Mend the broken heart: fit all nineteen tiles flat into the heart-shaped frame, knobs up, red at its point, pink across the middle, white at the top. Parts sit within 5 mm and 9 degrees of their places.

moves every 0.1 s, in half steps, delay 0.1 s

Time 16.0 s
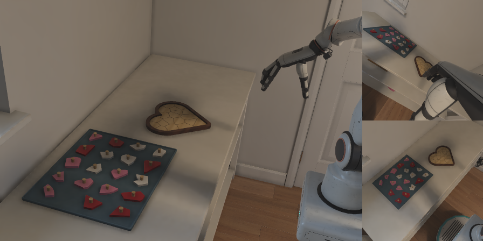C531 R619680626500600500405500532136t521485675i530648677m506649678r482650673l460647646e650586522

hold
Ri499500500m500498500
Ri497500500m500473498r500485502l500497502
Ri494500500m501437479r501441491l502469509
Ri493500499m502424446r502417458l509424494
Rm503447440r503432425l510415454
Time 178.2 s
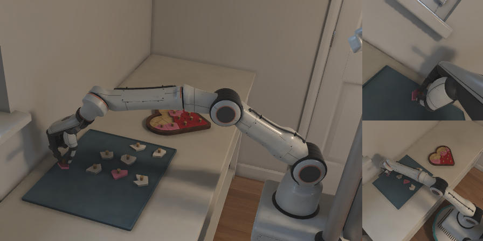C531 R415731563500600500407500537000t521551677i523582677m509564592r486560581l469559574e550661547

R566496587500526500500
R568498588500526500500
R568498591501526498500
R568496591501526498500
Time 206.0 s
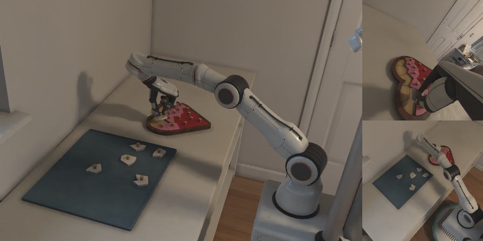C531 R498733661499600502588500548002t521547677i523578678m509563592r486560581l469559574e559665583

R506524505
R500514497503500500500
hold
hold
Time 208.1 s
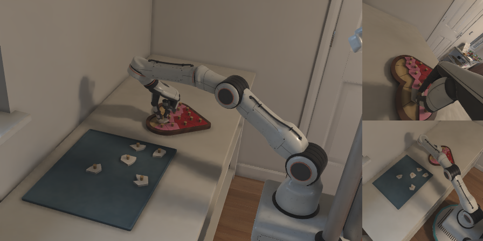C531 R500737663499600502589500546002t522547677i523578678m509563592r486560581l469559574e559666585

R501508498
R503510497
R505508497
R508502496
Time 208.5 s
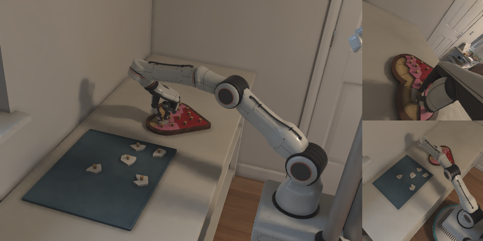C531 R500740663499600502588499547002t522547677i523578678m509563592r486560581l469559574e559665585

R509500495
R509500495
R507500495
hold
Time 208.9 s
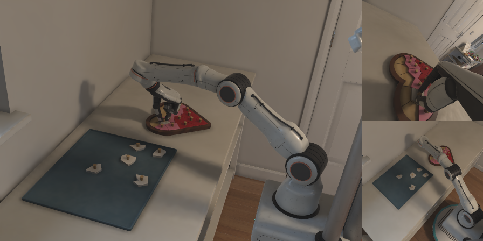C531 R502740662499600502588500547002t522547677i523578678m509563592r486560581l469559574e561663584

hold
R500498500t501506499i501495499
R500496500t500502500i500498500
Rt500499500i500500499
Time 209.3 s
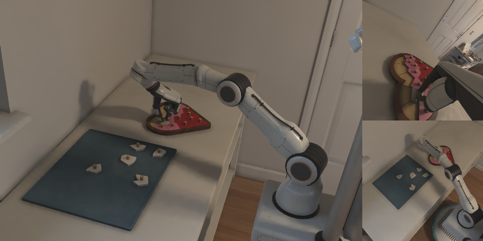C531 R501740662499600502588499547002t522547677i523578679m509563592r486560581l469559574e561663584

R501494498t500498500i500501500
R501482498t500498500i500502500
R501468496500498500500t500498500i499503500
R499448482498494499500t500498499i499504499m500500502r500499501l500499501
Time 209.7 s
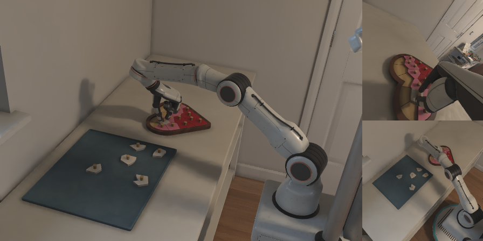C531 R501738662499600502588500547005t521545677i523580679m509563592r486560581l469559574e561663584

R496438461498486499500t500500499i499506500m500499507r500498506l500500504
R490452430500476500500t500503500m500500506r500499506l500499505
R486478406501468498500t500503500m500501506r500499503
R483492394500466497500m499501505r500500503l501497505
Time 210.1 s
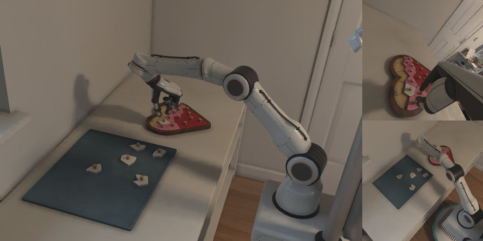C531 R500728651499600502581500559007t521546677i522586678m509563598r486558587l469558578e565653577

R484496392498464499500m499500503r500500503
R485498395498464499500m500500503r500500503l501498504
R485496395500464500500r500500503l501500503
R485498395499464502500m500500502r500500503
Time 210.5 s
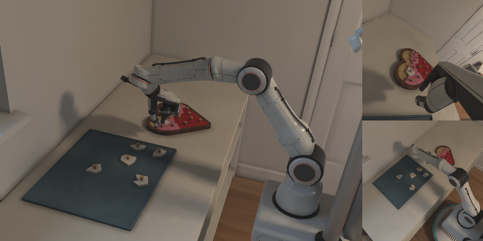C531 R496728628500600502561498579006t521547677i522586679m509563603r486558590l470555583e572640563

R485498398497466500500m500499502
R485498398498466499500r500499502
R485498395498464499500
R485498398497464500500
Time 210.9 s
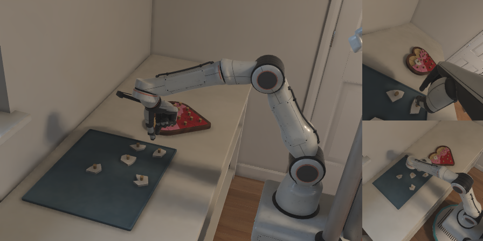C531 R492728605500600502538498593006t521547677i522586679m509562605r486557594l470555584e580632552

R485498398497464500500
R485498398497466500500
R483498397497464500500
R485498398497464500500
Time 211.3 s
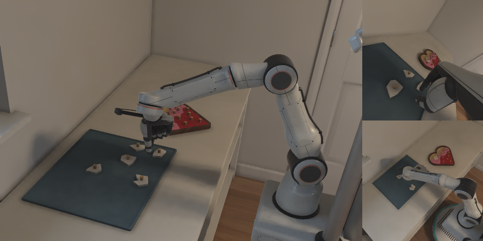C531 R488728582500600502511498599006t521547677i522586679m509562605r486557594l470555584e586628544

R485498401497466500500
R488504413497470500500
R490510430497476500500
R494516457497484500500
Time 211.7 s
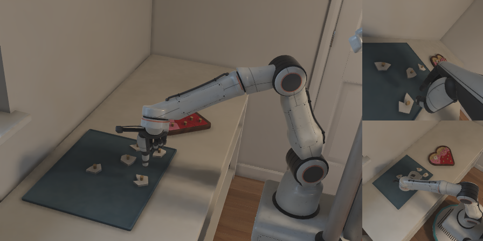C531 R485729561501600501487499599006t521547677i522586679m509562605r486557594l470555584e590627539

R498516483497492500500
R500512497
hold
R503498503
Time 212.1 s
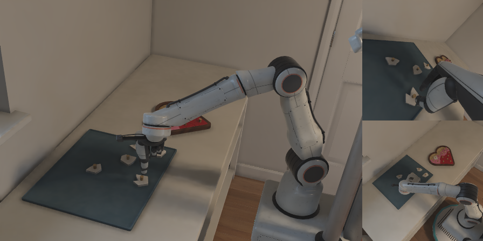C531 R484732556501600501481500598006t521547677i522586679m509562605r486557594l470555584e590627537

hold
hold
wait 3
R500498503
hold
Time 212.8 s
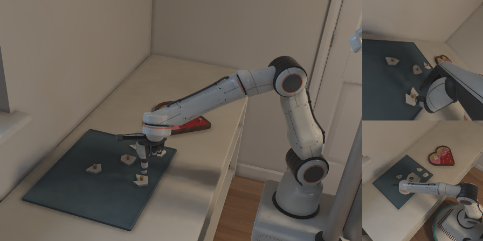C531 R485732557501600500481500598006t521547677i522586679m509562605r486557594l470555584e590627537

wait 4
R503498503
hold
hold
hold
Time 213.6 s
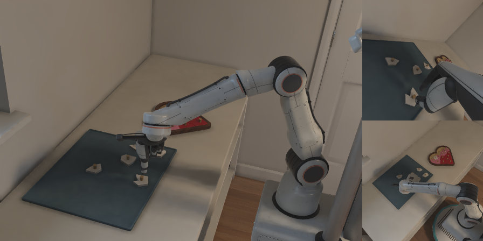C531 R484732557501600500481500598006t521547677i522586679m509562605r486557594l470555584e590627538

R501512498
R498528496499500502500
R498536496
R501532498
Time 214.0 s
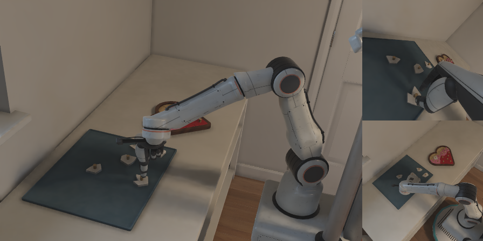C531 R484735556500600500481500598006t521547677i522586679m509562605r486557594l470555584e588627537

R503528500
R503524500
R502512501
hold
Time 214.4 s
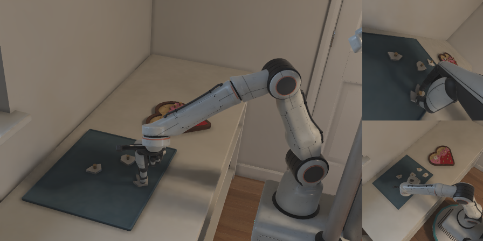C531 R484742556500600500481500598005t521547677i522585678m509562605r486557594l470555584e586629537

Rt500505500i501494500
hold
Rt500505500i501494500
Rt500499500i501494500
Rt500504498i501494498m500500499r500500499l500500499
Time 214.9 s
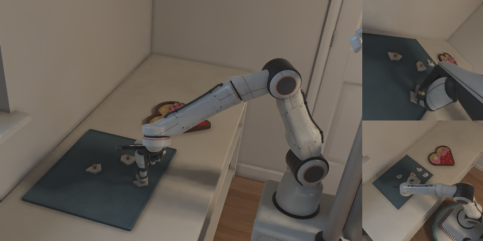C531 R484741556500600500481500598001t521550677i523582679m509562605r486557594l470555584e586629537

Rt500508498i501492497m500499495r500500496l500500496
R503500500t501509498i501494497l501500496
R503490500t501509498i501493498m500500495r500500496l501501496
R503472500m500500495r500500496l501501496
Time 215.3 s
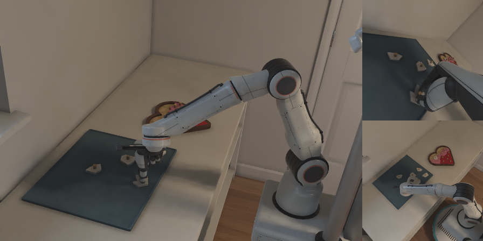C531 R484741556500600500481500598000t521550677i523580679m509561601r486557591l470555581e586629537

R503452500t501506499i501494499r500500496
R503448500t501505499m500501496r500501497l500501498
R502460501m500501499r499502498
R502476501
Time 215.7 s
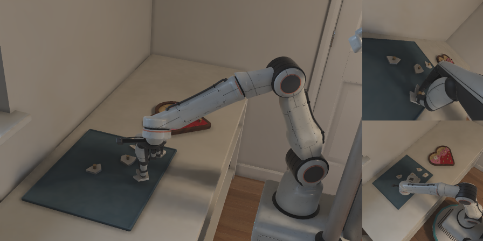C531 R484733556500600500481500598000t521550677i523581679m509562596r486557586l470557577e589627537

R502488501r499501500
hold
hold
hold
